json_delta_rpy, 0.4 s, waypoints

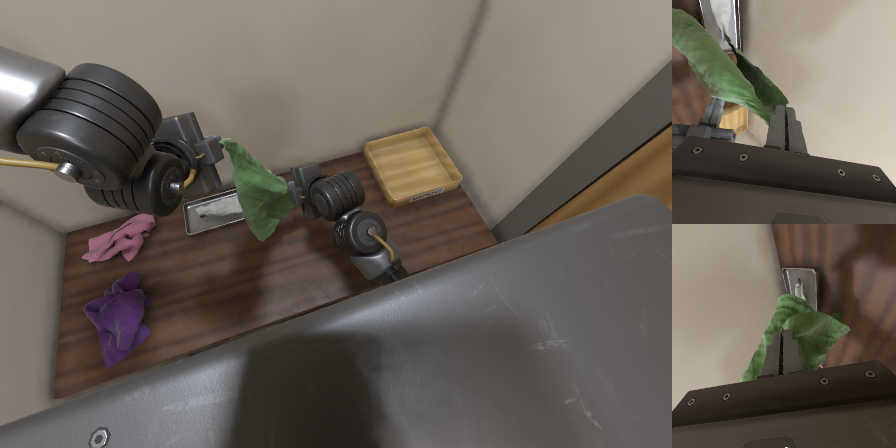R 520 -61 239, 69 29 -67, -70 1 -72, 2. L 521 56 427, 75 -30 -59, 62 0 78, 2. Base. Camera 110 -21 819, 43 -16 -89, -34 -94 0

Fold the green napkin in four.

{"right": {"position": {"x": -0.1, "y": -0.3, "z": -0.2}, "grip": 0.36}, "left": {"position": {"x": 0.0, "y": -0.3, "z": 0.2}, "rotation": {"roll": 0.0, "pitch": -0.1, "yaw": 0.0}, "grip": 0.03}}
